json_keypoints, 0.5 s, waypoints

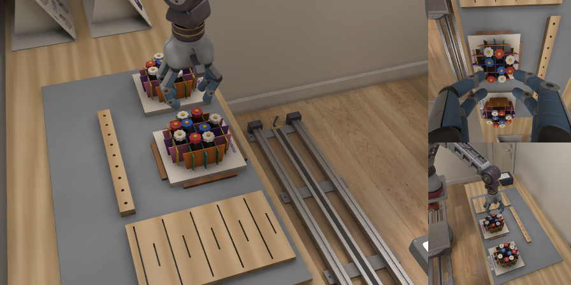R 672 -517 185, 0 -8 -100, 100 -1 0, 47, tips 18 -32 147, 18 32 146, -18 32 147, -18 -32 147. Base. Camera 861 215 777, -23 -68 -70, -95 31 0
{"arm": {"points": [671.2, -507.9, 304.5, 637.9, -516.9, 184.7, 705.1, -517.3, 185.0], "thumb": [18.3, -31.7, 146.8], "index": [18.4, 31.5, 146.4], "middle": [-18.4, 31.5, 146.9], "ring": [-18.4, -31.6, 146.7]}, "base": [0.0, 0.0, 0.000]}

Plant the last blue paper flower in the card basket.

{"arm": {"points": [698.8, -530.9, 344.6, 664.2, -514.1, 225.7, 734.0, -514.5, 225.8], "thumb": [18.3, -32.8, 146.8], "index": [18.4, 33.4, 146.4], "middle": [-18.4, 33.2, 146.8], "ring": [-18.4, -33.2, 146.6]}, "base": [0.0, -0.2, 0.000]}
